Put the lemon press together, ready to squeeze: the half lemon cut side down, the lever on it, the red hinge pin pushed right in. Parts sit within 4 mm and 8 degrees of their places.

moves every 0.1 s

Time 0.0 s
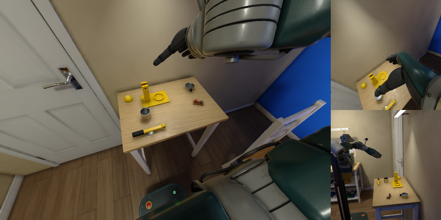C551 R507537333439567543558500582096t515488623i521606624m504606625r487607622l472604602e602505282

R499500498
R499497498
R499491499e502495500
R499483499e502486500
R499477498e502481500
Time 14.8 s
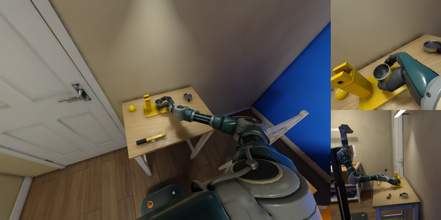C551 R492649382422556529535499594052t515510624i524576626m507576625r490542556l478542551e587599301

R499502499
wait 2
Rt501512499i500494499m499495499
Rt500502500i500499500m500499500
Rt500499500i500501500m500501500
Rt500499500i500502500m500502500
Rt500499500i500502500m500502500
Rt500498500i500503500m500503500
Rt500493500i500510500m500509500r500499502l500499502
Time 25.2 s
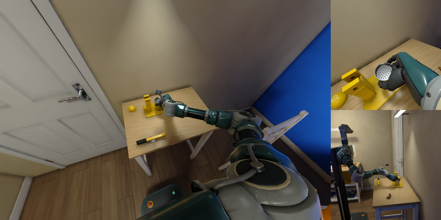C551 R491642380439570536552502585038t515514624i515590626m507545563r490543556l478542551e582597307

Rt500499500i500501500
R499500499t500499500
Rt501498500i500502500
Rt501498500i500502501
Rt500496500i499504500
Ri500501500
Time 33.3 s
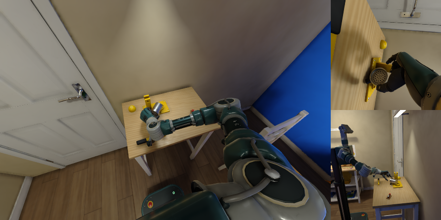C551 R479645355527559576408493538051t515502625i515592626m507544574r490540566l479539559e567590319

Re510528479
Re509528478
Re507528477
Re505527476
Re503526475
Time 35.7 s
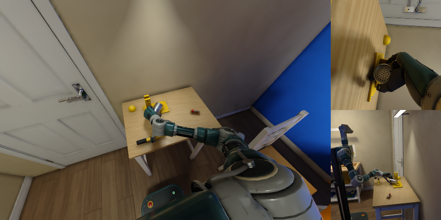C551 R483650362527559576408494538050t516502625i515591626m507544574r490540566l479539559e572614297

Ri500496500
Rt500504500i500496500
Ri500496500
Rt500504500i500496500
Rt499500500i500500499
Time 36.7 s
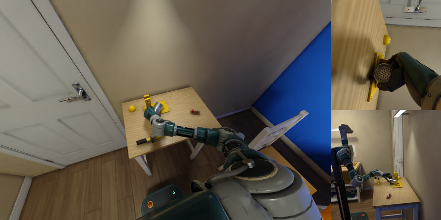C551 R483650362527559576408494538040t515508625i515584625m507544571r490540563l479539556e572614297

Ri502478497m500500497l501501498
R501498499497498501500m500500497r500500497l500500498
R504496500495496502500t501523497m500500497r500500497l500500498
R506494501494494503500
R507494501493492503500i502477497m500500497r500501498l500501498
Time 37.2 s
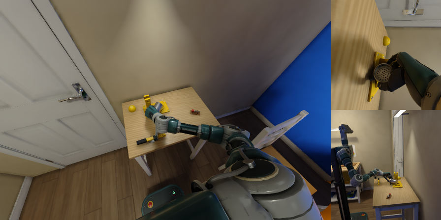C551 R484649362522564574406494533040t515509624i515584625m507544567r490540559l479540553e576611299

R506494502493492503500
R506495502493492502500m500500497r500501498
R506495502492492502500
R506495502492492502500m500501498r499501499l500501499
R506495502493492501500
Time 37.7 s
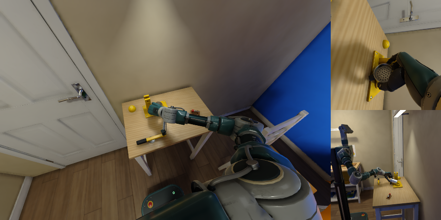C551 R487647363507575565402493519040t515509624i515584625m507545563r490541557l478541551e584601302

R506496502493491501500
R506496502493491501500r500502499
R505496502493491501500
R505496502493491501500
R505496502493491500500
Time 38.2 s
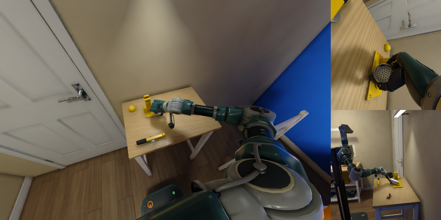C551 R490646365496583556400493503041t516509624i515584625m507545562r490543556l478542551e589589307

R505496502494491500500
R505496502494491500500
R505497502494490500500
R504496502495490500500
R504497502497491500500
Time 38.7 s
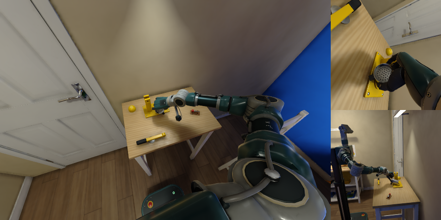C551 R492645366488588546401493486041t515509624i515584625m507545562r490543556l478542551e590578311

R503497500498492500500
R502498499498495500500e499496502
R500498499499497500500
hold
hold
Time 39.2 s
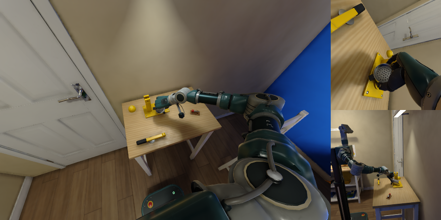C551 R493645367484589544402493480041t515509624i515584625m507545562r490543556l478542551e590576312

hold
R500502495504500500500
R501503493507500501500
R502502491507500501500
R501499490504500501500
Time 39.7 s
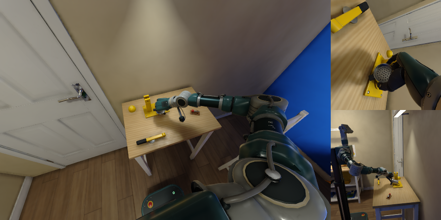C551 R494645365483585550402493479041t516509624i515584625m507545562r490543556l478542551e592577311

R501498490
R501497490
R504497487
R508498484498501499500
R510499486493505498500
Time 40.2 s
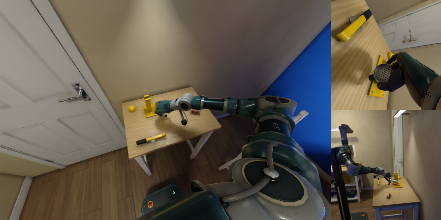C551 R497645359484586549402493481041t515509624i515584625m507545562r490543556l478542551e596575308

R508499490489508498500
R506500494486510497500
R505499495485511497500
R505499496484511498500
R506499496484511499500
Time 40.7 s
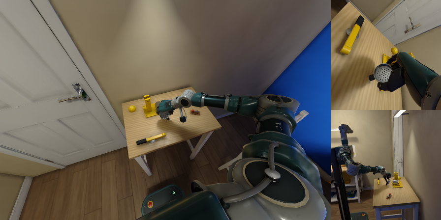C551 R501645356495596529400495499041t515509624i515584625m507545562r490543556l478542551e596574308

R506500497485511500500
R505500498485511500500
R505501499485511501500
R505501499485511502500
R506502499485511502500
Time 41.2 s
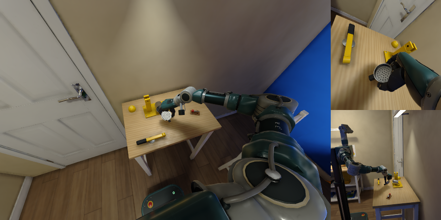C551 R504646355497600502402497520041t515509624i515584625m507545562r490543556l478542551e596574308

R506503499485511503500
R506503499485511503500
R506503500485512504500
R506503500486512505500
R506504499486511505500
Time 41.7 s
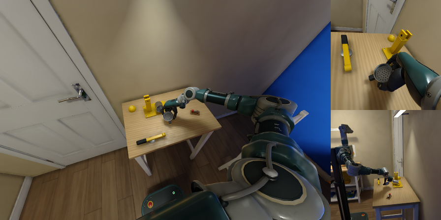C551 R507648354487596474410499543041t515509624i515584625m507545562r490543556l478542551e596576308

R507505499486511506500e501501499
R507505499487511507500e502503497
R508505499487512507500
R508506498487512507500
R508507499488511507500
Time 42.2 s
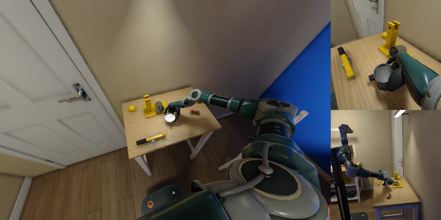C551 R511651353468584456420502561041t515509624i515584625m507545562r490543556l478542551e597578305

R509508498490510507500
R509508497494507505500
R508508497497503503500
R505505498498501501500
R502503497
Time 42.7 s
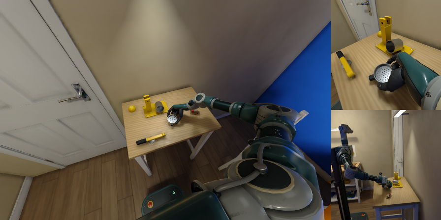C551 R514655352459577452426503567041t515509624i515584625m507545562r490543556l478542551e598581303

hold
hold
hold
R500501500499500502500
R500503500498500504500
R500504499497500504500
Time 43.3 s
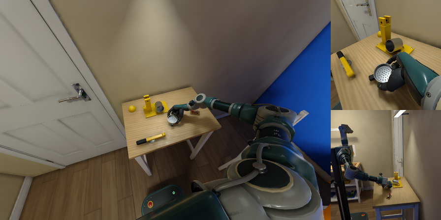C551 R515655353458576451426502567041t515509624i515584625m507545562r490543556l478542551e598583303

R500504499
R499503499
R499503499
R500503498
R500503498
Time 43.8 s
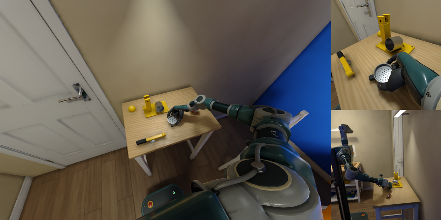C551 R515658352456574449426502567041t515509624i515584625m507545562r490543556l478542551e597585302

R500503499
hold
hold
R499499499
hold
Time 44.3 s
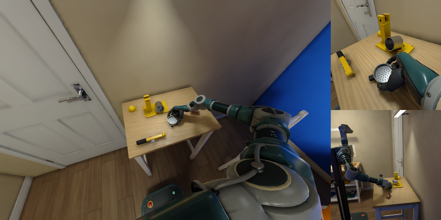C551 R514658353456574449426502567041t516509624i515584625m507545562r490543556l478542551e596585303

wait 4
R500500498t500515499i501485499
Rt500504500i500497500
Rt500499500i500501500
Rt500498500i500501500
Rt500498500i500501500
Rt500498500i500502500
Rt500494500i500507500m500499503r500499502l500499501
Rt500492500i500510500m500499506r500497503l500499503
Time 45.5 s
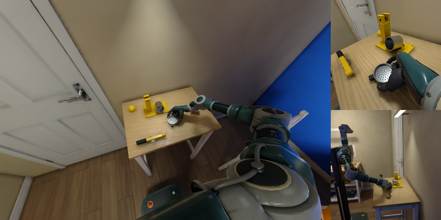C551 R515658352456574449426502567047t516505624i515589625m507545563r490543556l478542551e596585302

Ri500507500r500498506l500499503
Rm500500506r500499504l501498505
Rt500498500m500500506l500500503
Rr500500502l500500503
Rr500500502l500500502
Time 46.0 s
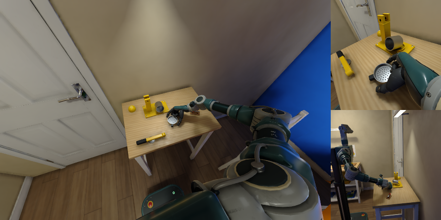C551 R515658352456574449426502567058t515497624i515596625m507544573r490540562l478540557e596585302

Rm500500501r500500502
R499498499r500500502l501500501
R500491501r500500502l501500501
R501482503501500500500r500500502
R500476504504498499500
R497475504507496498500l500499501
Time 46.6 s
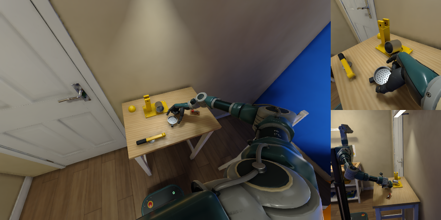C551 R515652354457575450425501566058t515497624i515596625m507544574r490540565l479540559e598582302

R494478504510493497500
R493484503513490496500
R493489502515489496500
R493491501515490497500
R493492501515490498500
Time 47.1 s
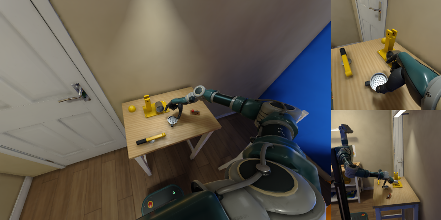C551 R512645357468587463415491552058t515497624i515596625m507544574r490540566l479539560e599578304

R493492501516490499500
R493493501516491499500
R493494500516491499500
R493494500517491500500e502498499
R493495501517491501500e502499498
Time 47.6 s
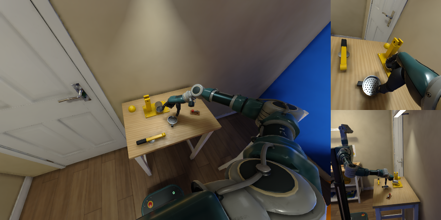C551 R509642359474595486408480532058t515497624i515596625m507544574r490540566l479539560e599577304

R494495501516492502500e502501497
R493496501516492503500e502504496
R493496501516492504500e502505496
R492496501516492505500
R492496501516493506500
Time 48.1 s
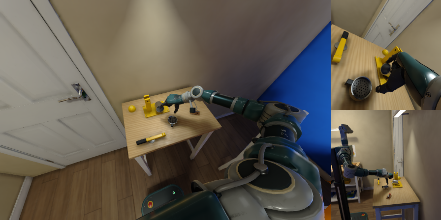C551 R506640361468594510406467510058t515497624i515596625m507544574r490540566l479539560e600579302

R491497502516493506500
R490497503515493506500
R489497505514494507500
R487498505510496505500
R487499506506498503500
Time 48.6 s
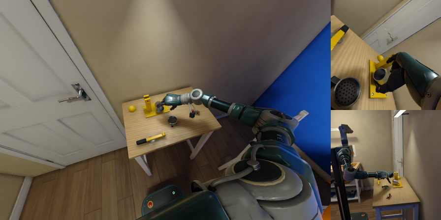C551 R500638364456585528410457491058t515497624i515596625m507544574r490540566l479539560e598586300

R490498504
hold
hold
hold
Ri500501500m500500501
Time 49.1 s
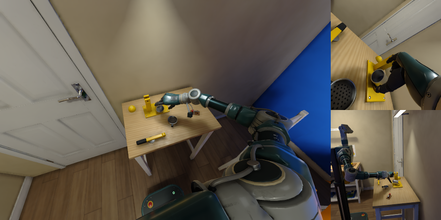C551 R498638366455584529411456490058t515497624i515596625m507544574r490540566l479539560e597588300

Rt500498500i502503500m499500510
Rt500495500i505506500m498511533
Rt500492499i507508499m499540547
R499499499t500493499i507506499m500555539
Rm502550518
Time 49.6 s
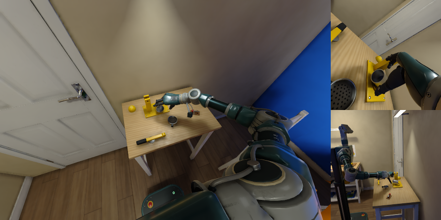C551 R498638366455584529411456490092t515489623i523605624m505587625r490540566l479539560e597588300

Rm501528503
Rm501512500
Rm500504500
hold
hold
R496504502t500509501i500493501m500496499
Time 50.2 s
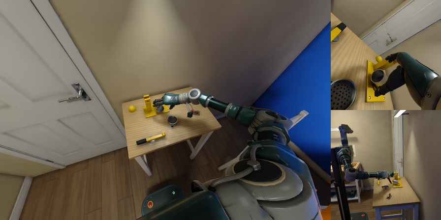C551 R498638366455584529411456490096t515488623i524605624m506606626r490540566l479539560e597588301

R493510506i500492501
R491513508t500508501i500493501m500496500
R491513509t499506500i500495500m500494500
R491513508t500506500i500495500
R492512507500500501500m500495500
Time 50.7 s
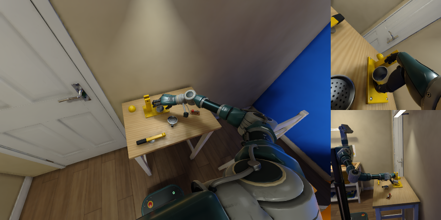C551 R493645370454584529411455489079t515501624i524593626m506597625r490540566l479539560e590593303

R494510505t500506500i500496500m500495500e489507505
R495508504t500506500i500496500m500495500
R496504503t500506500i500496500m500495500
R497502501t500505500i500496500m500495500
Rt500505500i500496500m500495500
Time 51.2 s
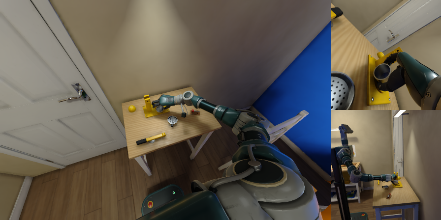C551 R491648373454584529412455490065t515509624i524588626m506590625r490540566l479539560e586596305

Rt500505500i500496500m500495500
Ri500495500m500495500
Rt500504500i500495500m500495500
Rt500504500i500495500m500495500
Rt500499500i500500499m500495500
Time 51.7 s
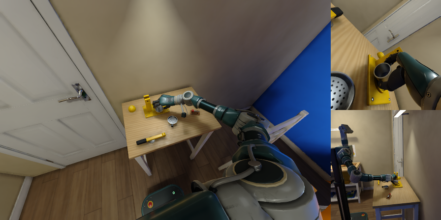C551 R491648373454584529411455490055t515513624i524582626m506582625r490540566l479539560e586596305

Ri500501500m500495500
Rt500501500i500499500m501500500
Rt500509499i500496500m500499499r500500499l500501499
Rt501516498i499492499m500496499r500500497l501500497
Rt501519498i499491500m500492499
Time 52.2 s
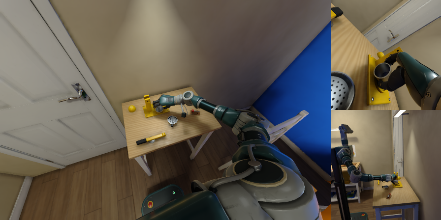C551 R491648373454584529411455490052t515514624i524582625m506581625r490540564l479539558e586596305

Rt501517498i499491499m500492499r500500497l501501497
Rt501518498i499490500m500491499r500500497l501500497
Ri499490499
R500498499r500500497l500500498
R501492499l500500498
R502485500r500501497l500500498
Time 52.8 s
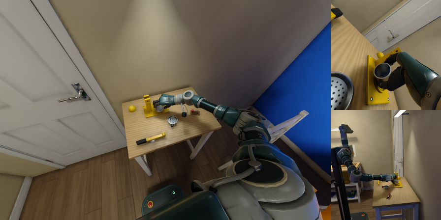C551 R492647373454584529411455490051t515514624i524581625m506580625r490540559l479539553e587595304

R502484500497504498500
R502489500493509497500l500501499
R501493501491513497500r499501498l500501499
R500494501489514497500
R500494502488515497500
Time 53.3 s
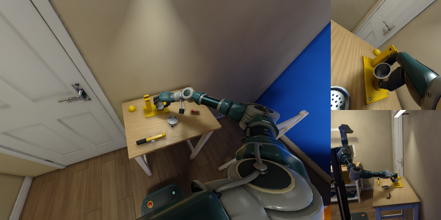C551 R493642374464590524409460513051t515514624i524581625m506580625r490542556l479540552e590587307

R500495502488515498500r500502499l500501499
R500496501488515499500e501477510
R500496501488516500500
R500495502488516501500
R499496502488515502500
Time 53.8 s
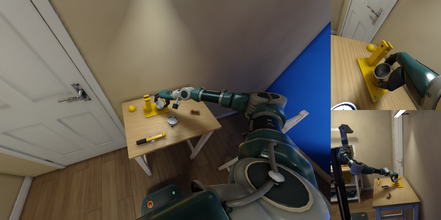C551 R494641375470594514416467542051t515514624i524581625m506580625r490543556l478541551e591575312

R499497502488515503500
R498497501489516503500
R499497501489516504500
R499497501489516505500
R500499501489516505500
